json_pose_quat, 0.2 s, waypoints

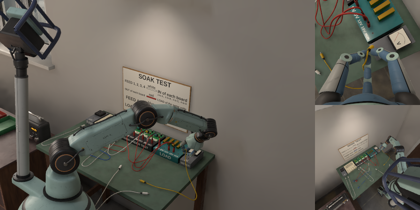R 562 -251 117, 14 54 -83, 53 -75 -40, 6, tips 0 -7 146, 14 9 147, -7 5 146. Base. Camera -752 -960 1131, 74 51 -45, 58 -81 3
{"arm": {"position": [0.562, -0.251, 0.117], "rotation": [0.255, -0.923, -0.247, -0.146], "gripper": 0.006, "thumb": [0.000, -0.007, 0.146], "index": [0.014, 0.009, 0.147], "middle": [-0.007, 0.005, 0.146]}, "base": [0.000, 0.000, 0.000]}

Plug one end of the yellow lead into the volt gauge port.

{"arm": {"gripper": 0.007, "index": [0.021, 0.013, 0.146], "middle": [-0.005, 0.003, 0.145]}}
